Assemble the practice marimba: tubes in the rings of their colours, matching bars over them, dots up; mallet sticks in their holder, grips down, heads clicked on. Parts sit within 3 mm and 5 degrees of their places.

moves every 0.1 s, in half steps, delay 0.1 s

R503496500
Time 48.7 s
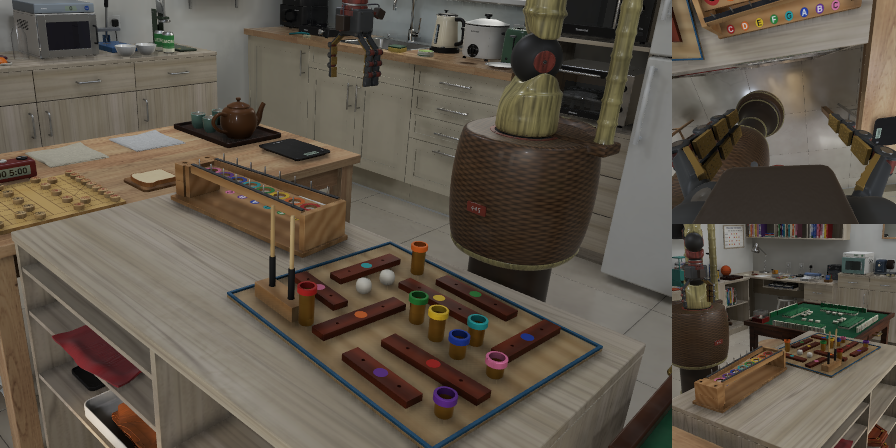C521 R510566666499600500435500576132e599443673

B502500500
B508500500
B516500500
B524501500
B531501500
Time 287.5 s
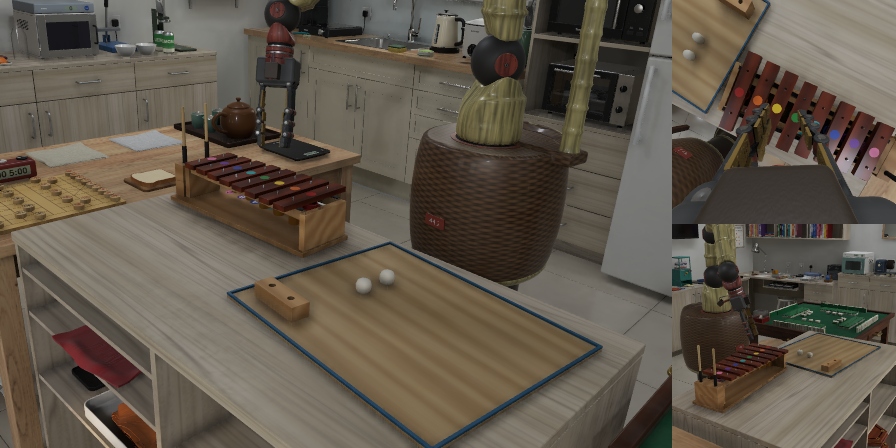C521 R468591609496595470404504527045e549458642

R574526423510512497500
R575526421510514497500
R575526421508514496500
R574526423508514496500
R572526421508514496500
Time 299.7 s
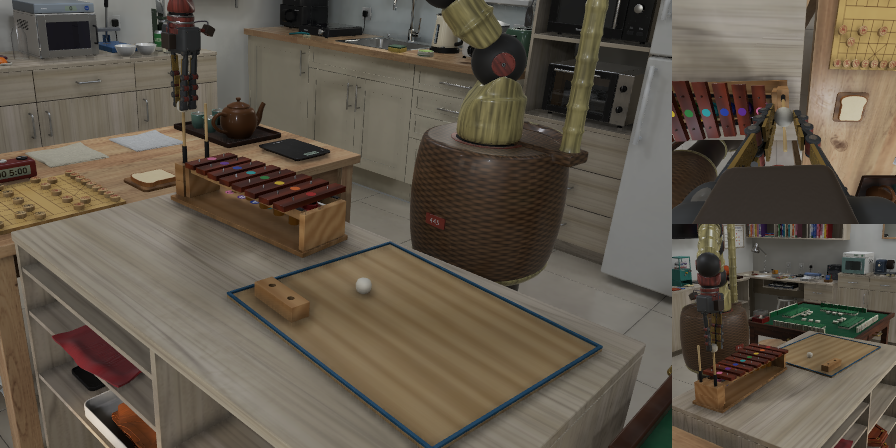C521 R405580651497600500424498564029e508483650

R506518499
R504504498
R503490500
R504478501498500499500
R507476500
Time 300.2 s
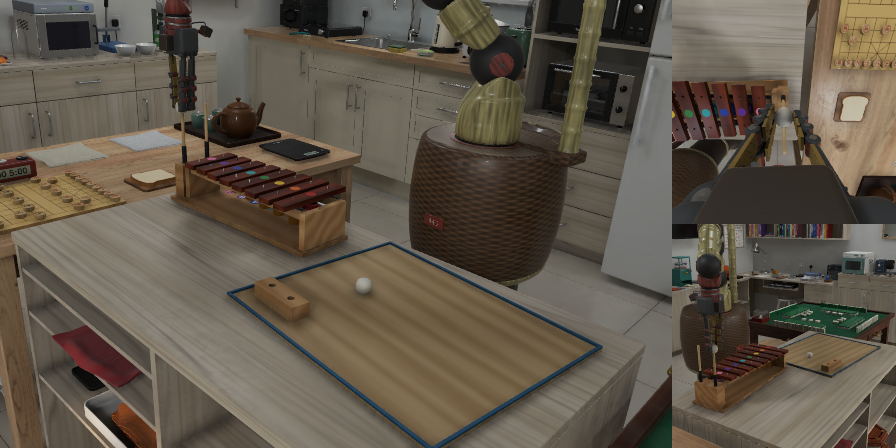C521 R404580651499600500423499564029e507484650

R507482500
hold
hold
hold
hold
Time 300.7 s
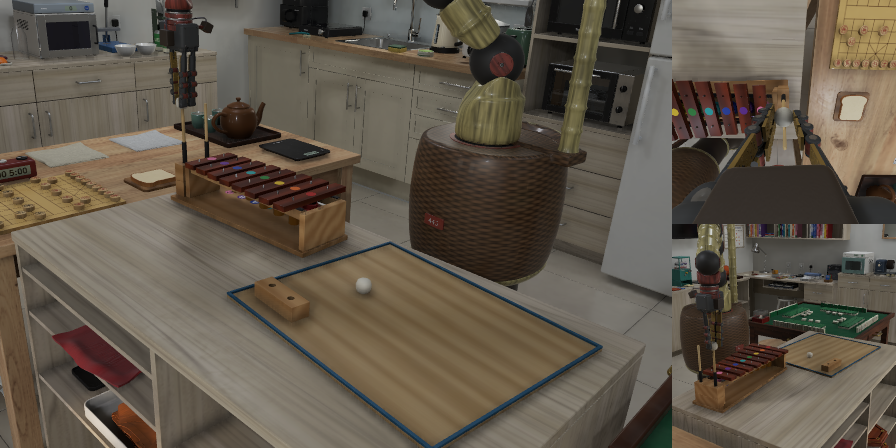C521 R405578651499600499424499564029e508482650

hold
R503496500
R503496500
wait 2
R504500501
R504506501
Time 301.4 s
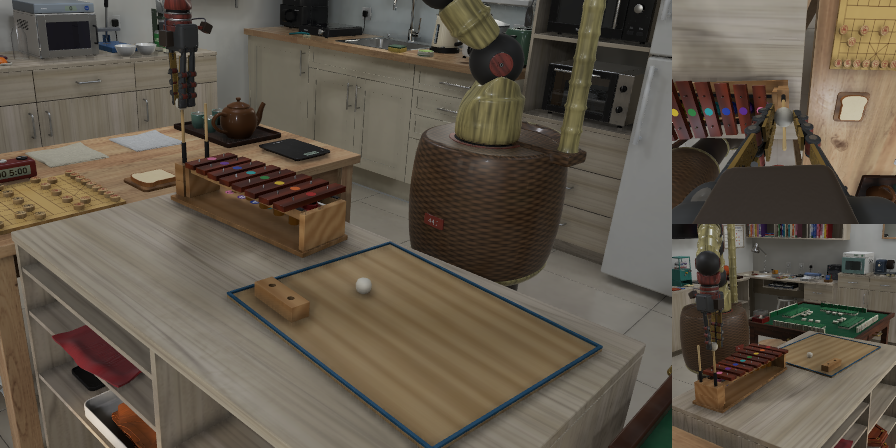C521 R404578651499600499424500564029e508483650

R504510501
R506508499500500500512
hold
hold
hold
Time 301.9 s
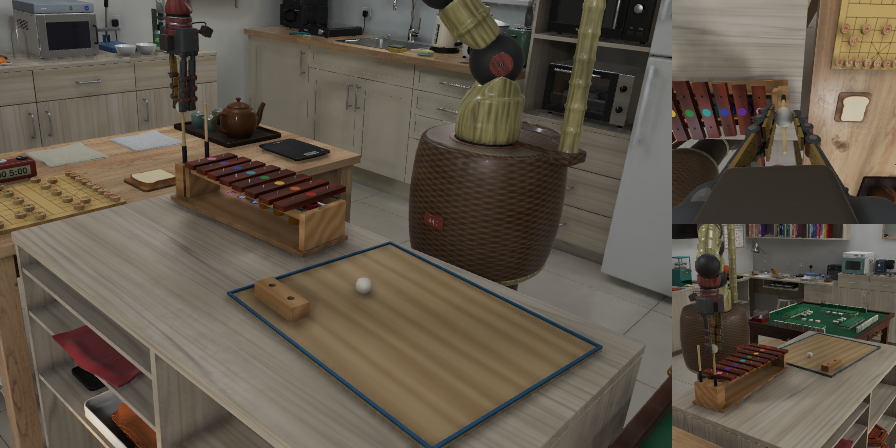C521 R405580651499600499424499564029e507483650

hold
hold
R503494500
R503482500
R503466500
